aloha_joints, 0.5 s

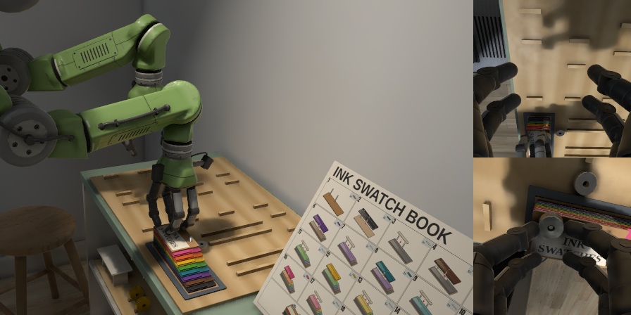R joints -11 -44 77 63 136 125 -137, 366 -143 812, -8 -2 -100, 24 -97 0, 22, tips 18 -19 147, 18 19 147, -18 19 146, -18 -20 146. L joints -23 -33 75 72 118 150 -38, 396 64 903, 0 0 -100, 100 0 0, 69, tips 18 42 147, 18 -42 147, -18 -42 147, -18 42 147. Torso joints 723. Base. Camera -11 -1059 1368, 46 80 -38, 88 -48 5
[-0.401, -0.575, 1.306, 1.248, 2.067, 2.611, -0.672, 0.55, 0.018, 0.042, 0.147, 0.018, -0.042, 0.147, -0.018, -0.042, 0.147, -0.018, 0.042, 0.147, -0.191, -0.773, 1.348, 1.099, 2.368, 2.190, -2.393, 0.17, 0.018, -0.019, 0.147, 0.018, 0.019, 0.147, -0.018, 0.019, 0.146, -0.018, -0.020, 0.146, 0.723, 0.000, 0.000, 0.000]

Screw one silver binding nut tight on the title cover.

[-0.401, -0.573, 1.304, 1.248, 2.068, 2.610, -0.670, 0.55, 0.018, 0.043, 0.147, 0.018, -0.042, 0.147, -0.018, -0.043, 0.147, -0.018, 0.042, 0.147, -0.183, -0.691, 1.179, 1.248, 2.423, 2.224, -1.320, 0.02, 0.018, -0.005, 0.142, 0.018, 0.001, 0.140, -0.018, 0.001, 0.140, -0.018, -0.001, 0.140, 0.723, 0.000, 0.000, 0.000]
